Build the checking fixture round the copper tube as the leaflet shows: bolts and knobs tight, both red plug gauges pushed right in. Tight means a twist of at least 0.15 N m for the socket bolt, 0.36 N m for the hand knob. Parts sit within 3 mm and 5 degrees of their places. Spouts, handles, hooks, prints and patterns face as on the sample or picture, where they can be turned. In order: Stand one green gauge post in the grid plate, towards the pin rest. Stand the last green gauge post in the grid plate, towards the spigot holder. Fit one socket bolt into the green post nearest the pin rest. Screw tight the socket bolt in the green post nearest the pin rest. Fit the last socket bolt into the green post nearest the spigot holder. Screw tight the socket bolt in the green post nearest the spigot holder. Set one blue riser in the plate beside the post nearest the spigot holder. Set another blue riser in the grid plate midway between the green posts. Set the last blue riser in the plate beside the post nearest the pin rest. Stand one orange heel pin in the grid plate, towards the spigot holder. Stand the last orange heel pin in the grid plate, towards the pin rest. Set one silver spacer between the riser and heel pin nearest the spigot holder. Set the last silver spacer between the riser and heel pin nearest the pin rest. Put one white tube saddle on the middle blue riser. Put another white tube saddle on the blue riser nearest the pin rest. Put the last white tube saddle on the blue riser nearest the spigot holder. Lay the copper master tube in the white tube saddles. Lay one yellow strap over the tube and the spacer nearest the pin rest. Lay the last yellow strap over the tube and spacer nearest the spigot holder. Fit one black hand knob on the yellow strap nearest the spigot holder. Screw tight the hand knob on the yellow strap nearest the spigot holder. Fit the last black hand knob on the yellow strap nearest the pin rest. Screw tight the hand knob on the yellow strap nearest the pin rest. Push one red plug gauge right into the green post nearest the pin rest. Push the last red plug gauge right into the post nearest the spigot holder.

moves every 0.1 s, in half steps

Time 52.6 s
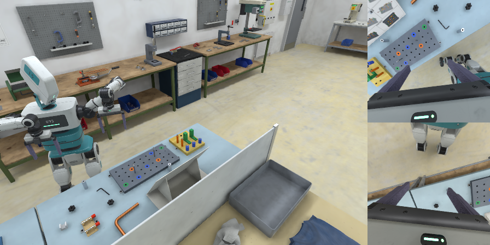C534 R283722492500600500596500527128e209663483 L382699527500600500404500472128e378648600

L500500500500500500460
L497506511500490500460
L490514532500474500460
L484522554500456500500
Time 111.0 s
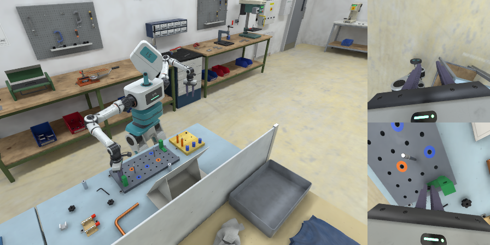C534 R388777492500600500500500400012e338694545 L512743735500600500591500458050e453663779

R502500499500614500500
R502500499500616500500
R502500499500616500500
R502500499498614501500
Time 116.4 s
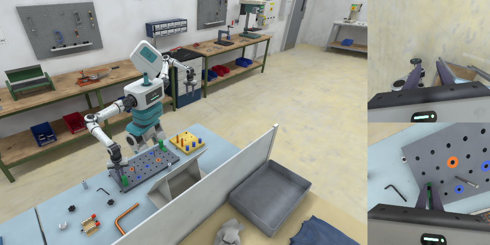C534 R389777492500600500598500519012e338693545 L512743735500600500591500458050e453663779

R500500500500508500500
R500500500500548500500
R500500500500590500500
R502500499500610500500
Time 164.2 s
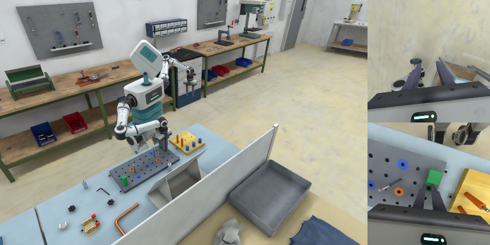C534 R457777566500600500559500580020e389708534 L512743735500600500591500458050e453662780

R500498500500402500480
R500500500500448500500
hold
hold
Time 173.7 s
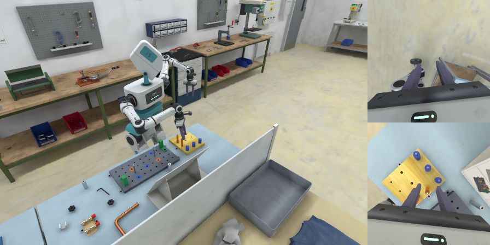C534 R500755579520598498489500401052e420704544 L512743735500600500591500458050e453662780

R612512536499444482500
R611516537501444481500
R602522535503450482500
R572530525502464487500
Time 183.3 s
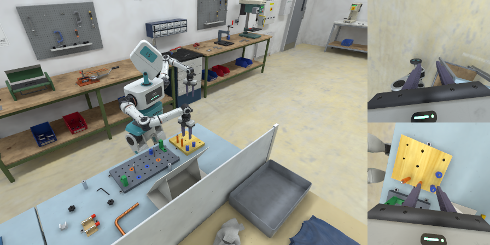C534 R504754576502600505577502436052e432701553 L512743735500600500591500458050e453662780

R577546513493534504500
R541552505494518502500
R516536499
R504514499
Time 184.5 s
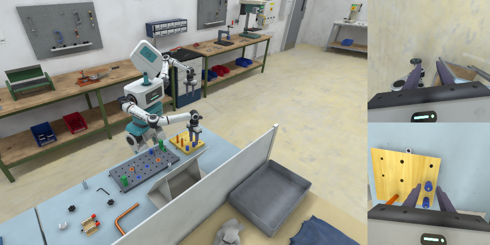C534 R515771578500600500564500423052e442706564 L512743735500600500591500458050e453662780

R501542502
R500532500500500500460
R500518500500500500460
R500506500500500500460
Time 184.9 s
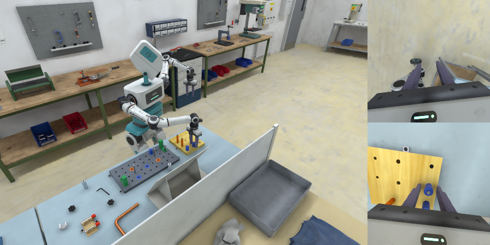C534 R515777578500600500564500423052e442710564 L512743735500600500591500458050e453662780

hold
R500500500500500500460
R500500500500500500472
hold
hold
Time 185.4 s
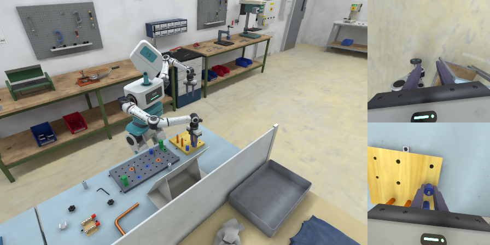C534 R515777578500600500564500423027e442710564 L512743735500600500591500458050e453662780

R500474500
R497444497
R477418486500504500500
R455410473500512500500
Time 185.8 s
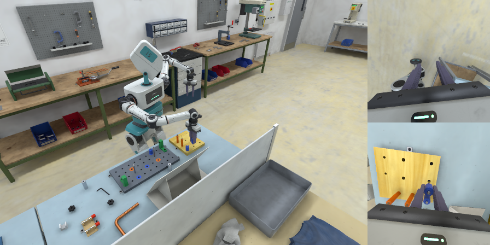C534 R512764576500600500562500422027e440705561 L512743735500600500591500458050e453662780

R427428456500520500500
R405456444501524502500
R394482437502526501500
R390500436502528501500
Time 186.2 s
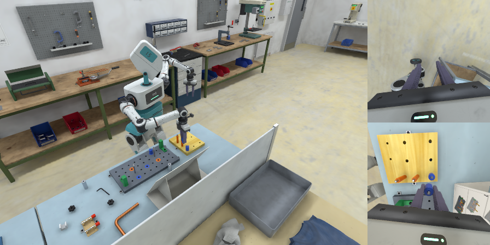C534 R492756564501600500547499412027e423702546 L512743735500600500591500458050e453662780

R390512436501528502500
R392520435501528504500
R392524435501526502500
R392528437501526502500
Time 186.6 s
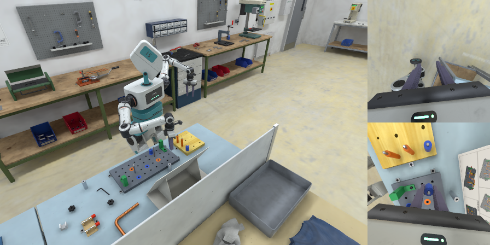C534 R468760550501600500528500404027e398705535 L512743735500600500591500458050e453662780

R394530437501528502500
R396530436501528502500
R394528437501526502500
R395528439500526500500
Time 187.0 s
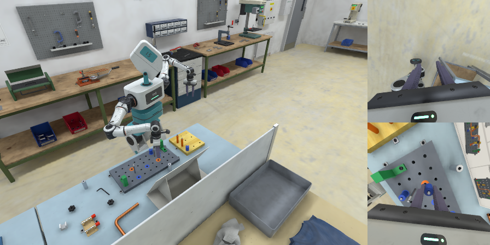C534 R448766537500600500510500400027e373705533 L512743735500600500591500458050e453662780

R402526441500526500500
R412524446501522502500
R435518461501516502500
R460510476498510501500
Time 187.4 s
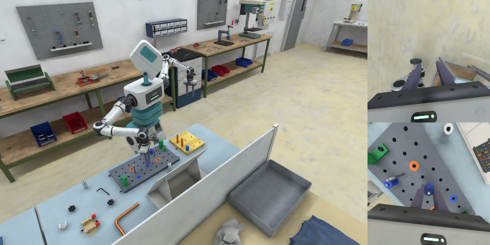C534 R428771526500600501492501400027e355702537 L512743735500600500591500458050e453662780

R482504489498506501500
hold
R500500500
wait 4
R500508500
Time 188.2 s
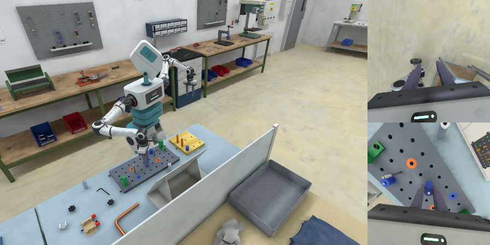C534 R427772525500600500490500400027e353701538 L512743735500600500591500458050e453662780

R498518501
R498522501
R500520500
R500520500
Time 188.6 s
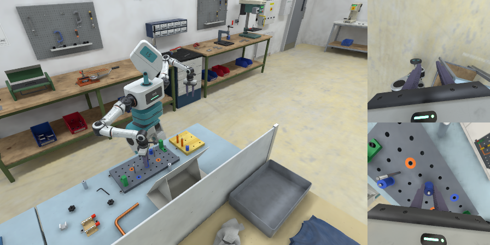C534 R427776525500600500490500400027e353702538 L512743735500600500591500458050e453662780

R500520500
R500512500
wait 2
R500500500
hold
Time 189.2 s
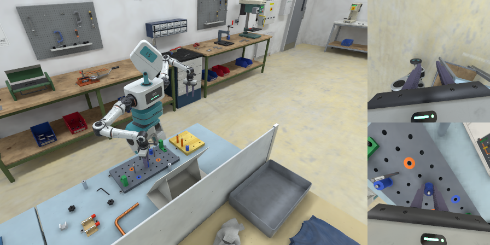C534 R427778525500600500490500400027e353703538 L512743735500600500591500458050e453662780

hold
hold
R500500500500500500515
hold
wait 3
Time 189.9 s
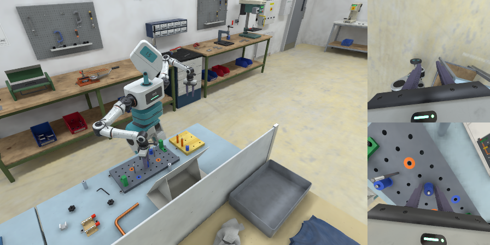C534 R427778525500600500490500400042e353703538 L512743735500600500591500458050e453662780

hold
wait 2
R500480500
R503458503500498500500
R525444514500492500500
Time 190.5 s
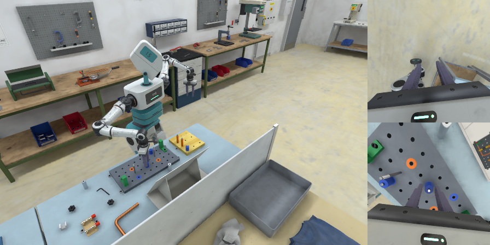C534 R427772525500600500492500400042e353702538 L512743735500600500591500458050e453662780

R550444529500484500510
R577462542500476500500
R594484552500472500500
R602496558500470500500
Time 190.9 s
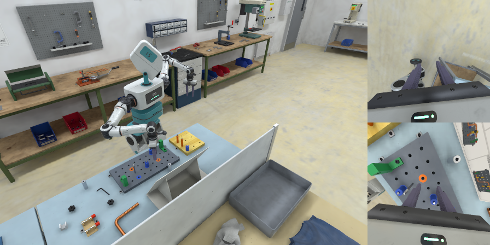C534 R442765534500600500507500400052e367705534 L512743735500600500591500458050e453662780

R602496558500470500500
R602496558500468500500
R602496558500468500500e609504508
R601498556500470500500
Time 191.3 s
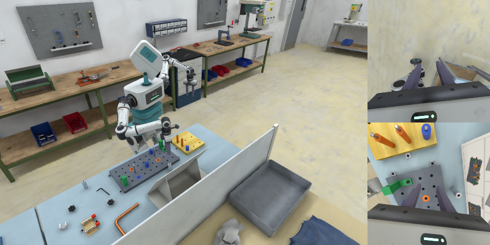C534 R468765548499600500534500406052e392708534 L512743735500600500591500458050e453662780

R601496556499470498500
R602496558499468498500
R602496558499470498500
R595496554499472498500
